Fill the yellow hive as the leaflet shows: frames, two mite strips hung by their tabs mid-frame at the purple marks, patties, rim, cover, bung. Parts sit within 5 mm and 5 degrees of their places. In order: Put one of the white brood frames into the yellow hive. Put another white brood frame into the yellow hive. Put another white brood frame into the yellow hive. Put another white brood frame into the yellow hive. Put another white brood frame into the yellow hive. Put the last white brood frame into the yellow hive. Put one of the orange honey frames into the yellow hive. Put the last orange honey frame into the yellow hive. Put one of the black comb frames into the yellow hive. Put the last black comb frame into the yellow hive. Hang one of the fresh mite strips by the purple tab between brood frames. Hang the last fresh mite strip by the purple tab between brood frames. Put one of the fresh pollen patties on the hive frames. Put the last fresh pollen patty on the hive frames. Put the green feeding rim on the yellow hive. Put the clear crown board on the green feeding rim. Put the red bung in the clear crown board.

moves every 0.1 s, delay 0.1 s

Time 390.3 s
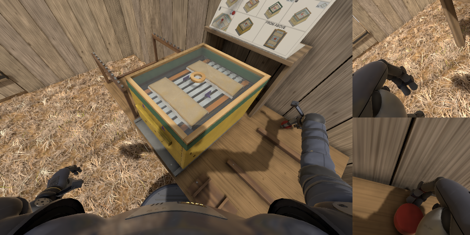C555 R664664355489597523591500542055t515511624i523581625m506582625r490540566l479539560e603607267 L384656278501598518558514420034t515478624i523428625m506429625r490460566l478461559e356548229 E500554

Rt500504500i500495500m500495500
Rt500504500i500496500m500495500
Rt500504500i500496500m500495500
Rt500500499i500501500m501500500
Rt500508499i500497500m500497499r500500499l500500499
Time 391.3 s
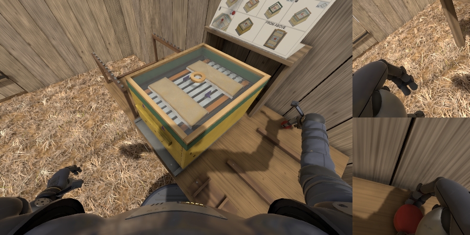C555 R664664355489597523591500542041t515518624i524574625m506575625r490540563l479539556e603607267 L384656278501598518558514420034t515478624i523428625m506429625r490460566l478461559e355548229 E500554

Rr500500497l500500498
R500499500
R500494500t502522496r500501497l500501498
R500486499
R495474497500499500500
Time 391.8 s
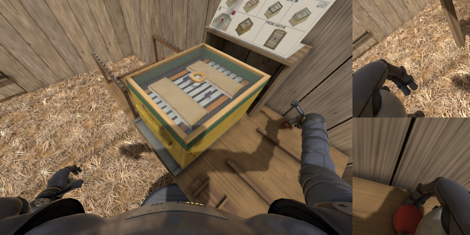C555 R664663355489597523591500542041t515517624i524573625m506575625r490540559l479540553e603607266 L384656278501598518558514420034t515478624i523428625m506429625r490460566l478461559e355548229 E500554

R489465495500497500500r500501499l500501499e509501480
R482459491500495500500
R477456488500493500500
R474455487500493501500r499501499l500501499
R473454487500493501500
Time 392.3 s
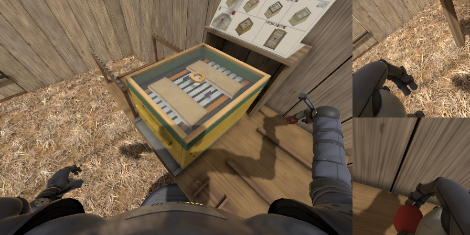C555 R657644351488597523588499548041t515518624i524573625m506575625r490542557l478541552e607608256 L384656278501598518558514419034t515478624i523428625m506429625r490460566l478461559e355548229 E500554

R473454487500492501500
R473455486500492501500
R473455486499492501500
R473455487499492501500
R474454487500492501500
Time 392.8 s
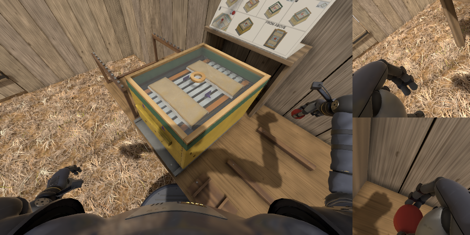C555 R642620344485597521581499559041t515518624i524573625m506575625r490542556l478542551e611605247 L384656278501598518558514420034t515478624i523428625m506429625r490460566l478461559e355548229 E500554

R474454487500493501500
R473454487499493500500
R473454487499492500500
R473454487500492501500
R472455487500492501500e514478507
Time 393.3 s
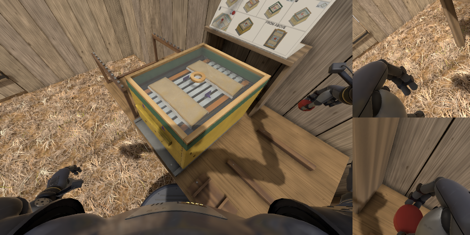C555 R628596337483597519572499569041t515518624i524573625m506575625r490542556l478542551e616599248 L384656278501598518558514420034t515478624i523428625m506429625r490460566l478461559e356548229 E500554

R468457491500492501500e521466502
R464461495500492500500e526453496
R458469502500492500500e526444494
R453477507499493501500e520447501
R453486512499494502500e510460514
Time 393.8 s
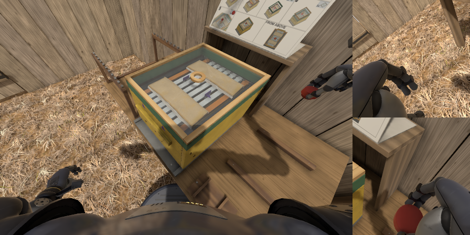C555 R610575333481597517561499579041t515518624i524573625m506575625r490542556l478542551e627579248 L384656278501598518558515420034t515478624i523428625m506429625r490460566l478461559e355548229 E500554

R456494515500495502500e501480524
R457498518501495501500e491502537
R453499520501495501500e483512548
R449499521500494501500e480507550
R448499521500494501500e481500544
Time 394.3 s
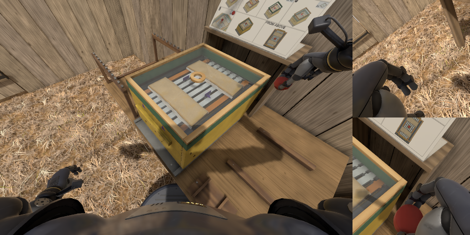C555 R585571341478597514554500584041t515518624i524573625m506575625r490542556l478542551e625571263 L383656278500598518558515420034t515478624i523428625m506429625r490460566l478461559e355548229 E500554

R450499521501495500500e480495541
R450500520501495500500e478493539
R450500520500495501500e474496539
R450500521500494501500e472493537
R450500521500494500500e472491534
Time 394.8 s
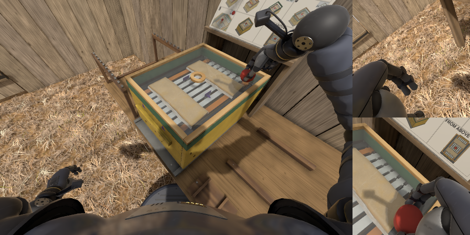C555 R557571352477597512545500589041t515518624i524573625m506575625r490542556l478542551e613570286 L384656278500598518558515420034t515478624i523428625m506429625r490460566l478461559e355548229 E500554

R451500520501495500500e469493532
R451501519501495500500
R453503519501496501500
R458506517500497501500
R465510514500498500500
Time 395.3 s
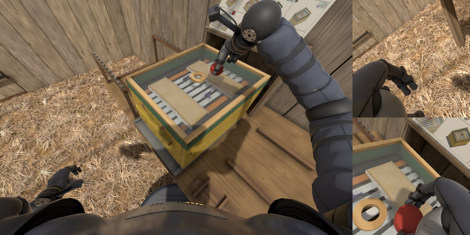C555 R531572363476597509536500593041t515518624i524573625m506575625r490542556l478542551e596567303 L384656278501598518558514420034t515478624i523428625m506429625r490460566l478461559e356548229 E500554

R474511510
R482509507
R490505503
R496502501
hold
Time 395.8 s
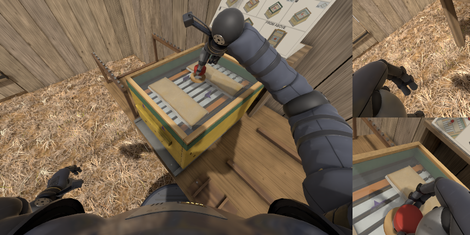C555 R518577368476597509534500594041t515518624i524573625m506575625r490542556l478542551e585569309 L384656278501598518558514420034t515478624i523428625m506429625r490460566l478461559e356548229 E500554

hold
hold
R500502501
R500505502
R500508502
R500509502
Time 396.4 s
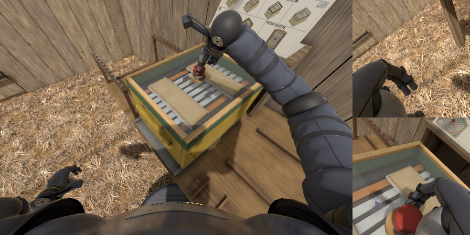C555 R518578368476597509534500594041t515518624i524573625m506575625r490542556l478542551e585570309 L384656278501598518558514420034t515478624i523428625m506429625r490460566l478461559e356548229 E500554

R500509501
R501508500
R500506500
R500505500
R500505500
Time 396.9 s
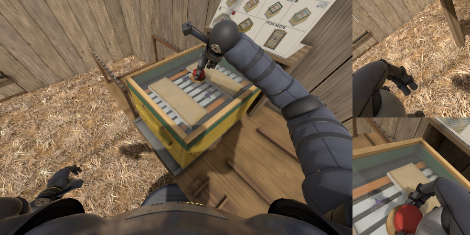C555 R518582369476597509534500594041t515518624i524573625m506575625r490542556l478542551e586572308 L384656278501598518558514420034t515478624i523428625m506429625r490460566l478461559e356548229 E500554

R500504500
hold
hold
Rt500511498i500495499m499494499
R500503499t500501500i500501500m500500501
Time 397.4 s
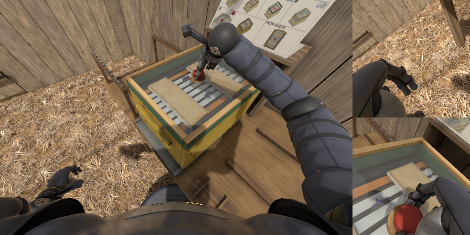C555 R518583369476597510534499594041t515517624i524573625m507575625r490542556l478542551e586573308 L384656278501598518558515420034t515478624i523428625m506429625r490460566l478461559e356548229 E500554

Rt500499500i500502500m500502500
Rt500498500i500503500m500503500
Rt500497500i500504500m500504500
Rt500493500i500508500m500509501r500499502l500499501
Rt500493500i500509500m500513501r501497503l501498505
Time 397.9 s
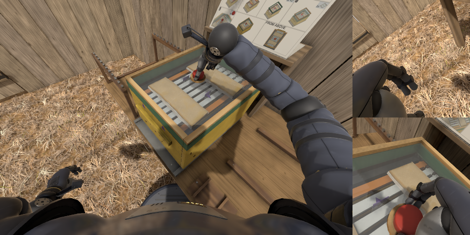C555 R518583369476597510534499594048t515513625i524577625m507576624r490542556l478542551e586573308 L384656278501598518558514420034t515478624i523428625m506429625r490460566l478461559e356548229 E500554

Rt500496500m500513501r500499506l500499503
Rm499510501r500499504l501499505
Rm500499500r500500503l500500503
R500496500m500496500r500500502
R500490500r500500502l500500502
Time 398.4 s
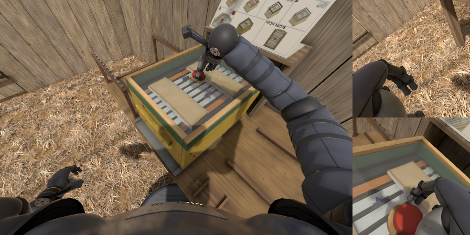C555 R518584369476597509534500594064t515508625i524585625m506588625r490540562l478540557e586573308 L384656278501598518558514419034t515478624i523428625m506429625r490460566l478461559e356548229 E500554

R501480499m500498500r500500502e500487504
R503469496r500500502e501481505
R511466489r500500502l501499501
R521471480e520482493
R531480472e538476482
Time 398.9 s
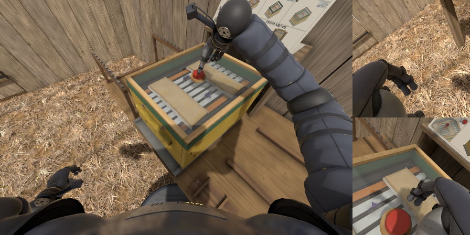C555 R521570365476597509534500594062t515508625i524585625m506585625r490540566l479540559e587566309 L384656278501598518558514419034t515478624i523428625m506429625r490460566l478461559e356548228 E500554

R537488466e545478474
R539492463e544488469
R539493463e544486463
R540493463e541486459
R540493463
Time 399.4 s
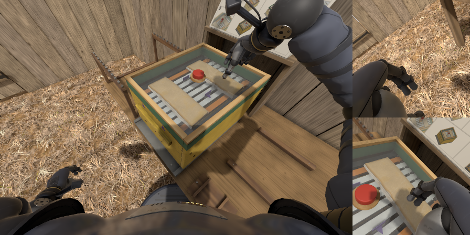C555 R541564347476596510535499594062t515508625i524585625m506585625r490540566l479539559e608557295 L384656278501598518558514419034t515478624i523428625m506429625r490460566l478461559e356548228 E500554

R539494463
R539494463
R538493465
R535494467
R528495474
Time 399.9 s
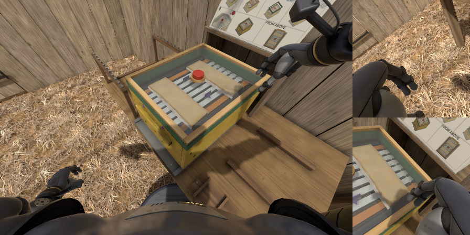C555 R561561328476596510535499594062t515508625i524585625m506585625r490540566l479539559e626553269 L384656278501598518558514419034t515478624i523428625m506429625r490460566l478461559e355548229 E500554

R518497483
R510498491
hold
hold
hold
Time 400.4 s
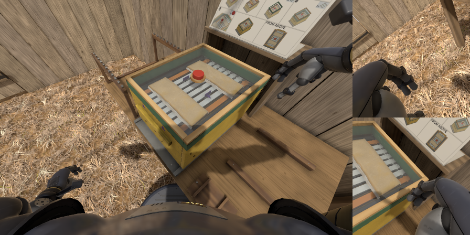C555 R568560321476597509534500594062t515508625i524585625m506585625r490540566l479539559e631550252 L384656278501598518558514420034t515478624i523428625m506429625r490460566l478461559e356548229 E500554

hold
hold
hold
hold
hold
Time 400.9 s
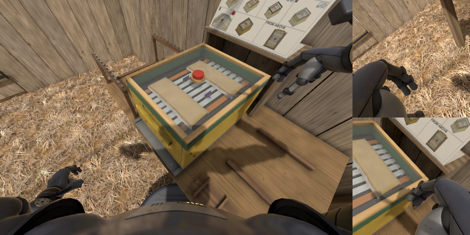C555 R568560321476597509534500594062t515508625i524585625m506585625r490540566l479539559e631550253 L384656278501598518558514420034t515478624i523428625m506429625r490460566l478461559e356548229 E500554

hold
hold
hold
hold
hold
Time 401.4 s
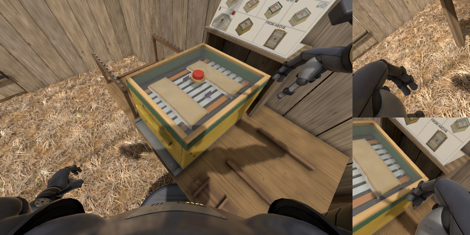C555 R568560321476597509534500594062t515508625i524585625m506585625r490540566l479539559e631550253 L384656278501598518558514420034t515478624i523428625m506429625r490460566l478461559e356548229 E500554

done
